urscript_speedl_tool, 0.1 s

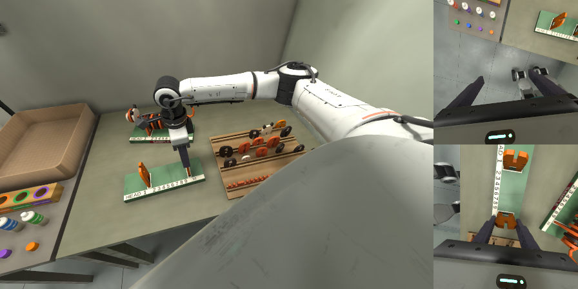R -115 473 348, 0 100 0, -30 0 95, 57. L -399 245 -21, 0 100 0, 79 0 61, 128. Base. Head -38 49. Camera 588, 0 76 65, 100 0 0

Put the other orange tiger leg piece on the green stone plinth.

speedl(in_tool([0.000, -0.001, 0.030, -0.08, -0.03, 0.09]), a=5) # right
rq_move(161) # right
speedl(in_tool([0.000, 0.000, 0.000, 0.00, 0.00, 0.00]), a=5) # left
rq_move(0) # left
set_base([0.000, 0.000, 0.00])
set_head([0.00, 0.00])
